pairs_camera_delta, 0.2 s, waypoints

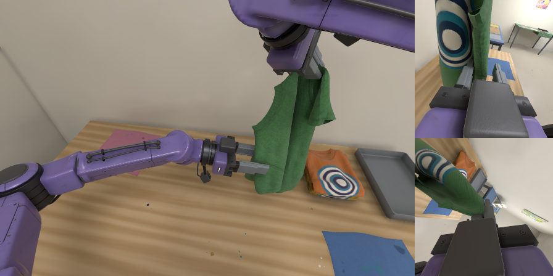R 204 -132 379, 67 22 71, 34 -94 -2, 7. L 138 58 505, 99 15 4, -8 69 -72, 45. Base. Head 8 44. Camera 681, 0 -72 -69

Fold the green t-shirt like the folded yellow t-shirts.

R: position x=+0 y=+0 z=+0 grip=+1 | L: position x=+0 y=+0 z=+0
